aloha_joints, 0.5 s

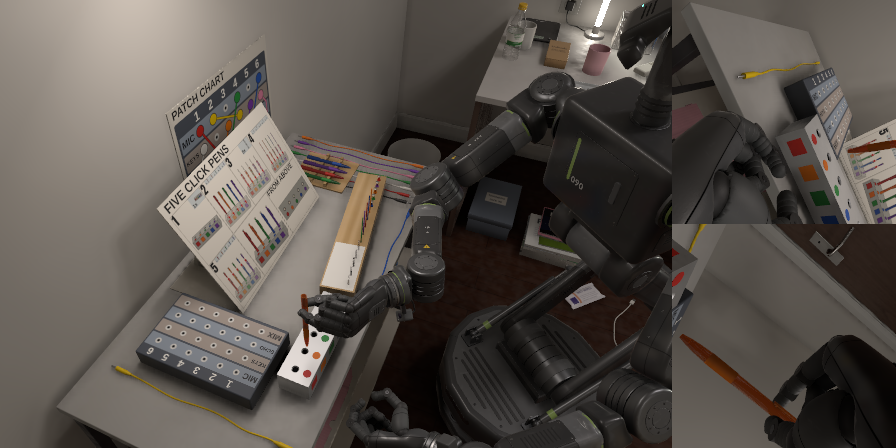R joints 66 -1 -64 68 -32 -57 -12, 722 23 972, 82 -57 0, 57 82 0, 0, tips 16 36 124, 16 58 125, 6 44 66, -10 42 59, -22 40 54. L joints 48 26 -27 54 110 -52 26, 659 152 841, -1 -100 -2, -93 0 36, 4, tips 17 -33 107, 18 -61 108, 6 -43 75, -10 -40 66, -21 -39 60. Torso joints 228. Base. Camera 872 529 1695, -27 -66 -70, -93 37 0
[0.838, 0.447, -0.466, 0.947, 1.913, -0.901, 0.446, 0.04, 0.017, -0.033, 0.107, 0.018, -0.061, 0.108, 0.006, -0.043, 0.075, -0.010, -0.040, 0.066, -0.021, -0.039, 0.060, 1.155, -0.017, -1.117, 1.179, -0.551, -0.989, -0.203, 0.00, 0.016, 0.036, 0.124, 0.016, 0.058, 0.125, 0.006, 0.044, 0.066, -0.010, 0.042, 0.059, -0.022, 0.040, 0.054, 0.228, 0.000, 0.000, 0.000]

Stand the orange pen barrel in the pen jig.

[0.838, 0.447, -0.465, 0.945, 1.914, -0.903, 0.443, 0.04, 0.017, -0.033, 0.107, 0.018, -0.061, 0.108, 0.006, -0.044, 0.074, -0.010, -0.041, 0.066, -0.021, -0.039, 0.060, 1.142, -0.013, -1.132, 1.165, -0.572, -0.973, -0.172, 0.00, 0.017, 0.041, 0.122, 0.017, 0.053, 0.124, 0.006, 0.045, 0.067, -0.010, 0.041, 0.059, -0.021, 0.040, 0.054, 0.229, 0.000, 0.000, 0.000]
